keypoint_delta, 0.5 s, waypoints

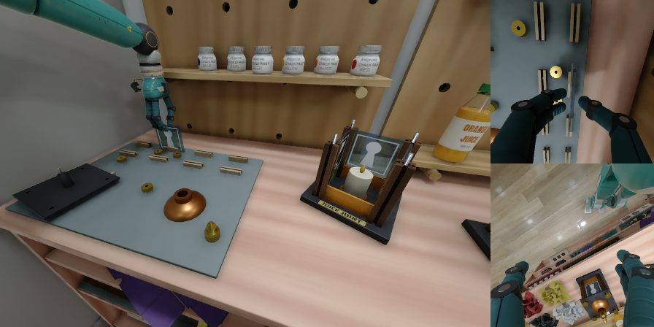R 345 -69 -206, 0 100 0, -71 0 71, 126, tips 0 -75 146, 12 74 147, -12 74 147. L -265 210 580, 1 100 2, 28 -3 96, 17, tips 0 18 146, 12 -16 147, -12 -17 147. Base. Head 45 32. Camera 317, 0 53 85, 100 0 0

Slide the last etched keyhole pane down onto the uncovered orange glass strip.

R500500500 L500502500497500490503500510t500495500i500505500m500505500 B500500500 E499500
